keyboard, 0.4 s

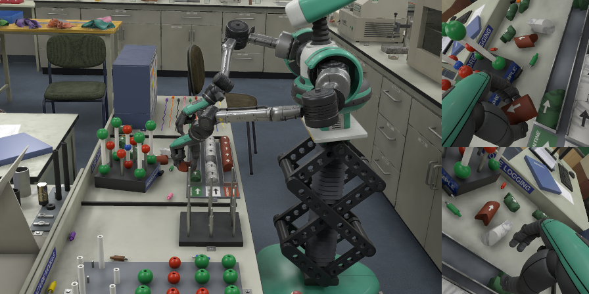R -89 675 1908, -5 100 -1, -100 -5 -8, 46, tips 15 16 124, 24 77 126, 6 77 126, -10 40 65, -22 39 59. L -89 692 1629, -1 100 -1, 77 0 -64, 29, tips 15 -26 124, 24 -70 125, 6 -70 125, -10 -42 56, -22 -42 51. Base. Camera 1562, 1 36 93, 100 -3 0

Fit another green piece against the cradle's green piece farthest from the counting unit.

R> a94 f1 w52 k1 q5 j5 L> d50 r3 w22 e30 x15 thumb 0 4 1 index 0 -1 1 middle 0 -2 1
